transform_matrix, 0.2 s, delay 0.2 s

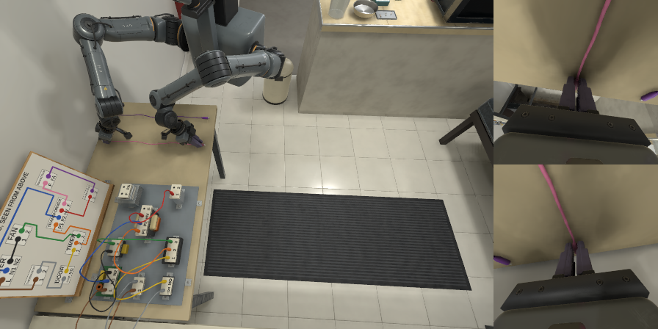R 564 -352 18, 19 -46 -86, 92 38 0, 10. L 393 52 18, -18 42 -89, -92 -39 0, 10. Base. Camera 816 518 986, -39 -20 -90, -44 90 -1
right matrix: -0.332 0.923 0.195 0.564 0.798 0.385 -0.463 -0.352 -0.503 0.002 -0.864 0.018; gripper: 0.010
left matrix: 0.347 -0.921 -0.179 0.393 -0.819 -0.390 0.420 0.052 -0.457 0.001 -0.890 0.018; gripper: 0.010
base: 0.000 0.000 0.000

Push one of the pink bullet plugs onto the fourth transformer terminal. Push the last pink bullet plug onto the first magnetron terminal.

right matrix: -0.307 0.931 0.200 0.564 0.811 0.365 -0.456 -0.345 -0.498 0.022 -0.867 0.058; gripper: 0.000
left matrix: 0.372 -0.910 -0.181 0.399 -0.812 -0.414 0.411 0.046 -0.449 -0.006 -0.894 0.058; gripper: 0.000
